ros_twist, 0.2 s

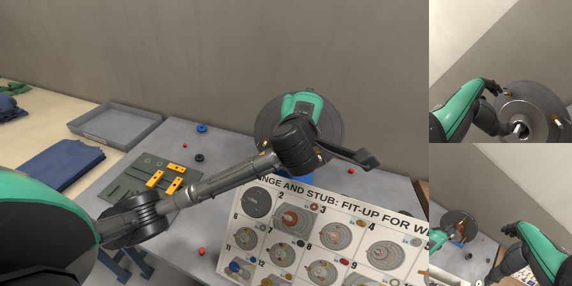R 474 -151 594, 0 0 -100, 100 0 0, 96, tips 15 -12 123, 21 106 124, 4 106 125, -13 107 122, -28 104 102. L 534 8 304, 69 2 -72, -72 2 -69, 70, tips 15 -4 124, 23 -89 125, 6 -89 125, -10 -41 66, -21 -39 60. Base. Head 26 39. Camera 89 37 564, 68 33 -65, 43 -90 -1

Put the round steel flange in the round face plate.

right_twist: {linear: {x: 0.000, y: 0.000, z: 0.000}, angular: {x: 0.00, y: 0.00, z: 0.00}}
right_gripper: {position: 0.096}
right_thumb: {thumb_x: 0.000, thumb_y: 0.000, thumb_z: 0.000}
right_index: {index_x: 0.000, index_y: 0.000, index_z: 0.000}
right_middle: {middle_x: 0.000, middle_y: 0.000, middle_z: 0.000}
right_ring: {ring_x: 0.000, ring_y: 0.000, ring_z: 0.000}
right_little: {little_x: 0.000, little_y: 0.000, little_z: 0.000}
left_twist: {linear: {x: -0.041, y: -0.008, z: 0.002}, angular: {x: 0.42, y: 0.15, z: -0.38}}
left_gripper: {position: 0.070}
left_thumb: {thumb_x: 0.000, thumb_y: 0.000, thumb_z: 0.000}
left_index: {index_x: 0.000, index_y: 0.000, index_z: 0.000}
left_middle: {middle_x: 0.000, middle_y: 0.000, middle_z: 0.000}
left_ring: {ring_x: 0.000, ring_y: 0.000, ring_z: 0.000}
left_little: {little_x: 0.000, little_y: 0.000, little_z: 0.000}
cmd_vel: {linear: {x: 0.000, y: 0.000}, angular: {z: 0.00}}
head: {pan: 0.00, tilt: 0.00}
